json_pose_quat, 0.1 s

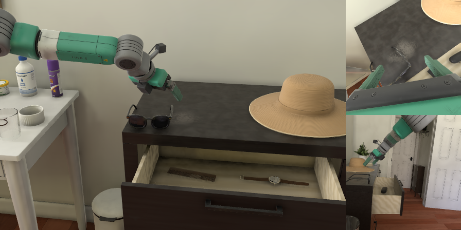R 356 -466 955, 52 -40 -76, -58 -81 3, 110. Base. Camera -793 -444 1448, 90 -4 -44, -5 -100 -1
{"arm": {"position": [0.356, -0.466, 0.955], "rotation": [0.120, 0.894, -0.281, 0.326], "gripper": 0.110}, "base": [0.000, 0.000, 0.000]}

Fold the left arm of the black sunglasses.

{"arm": {"position": [0.377, -0.429, 0.955], "rotation": [0.148, 0.857, -0.315, 0.379]}}
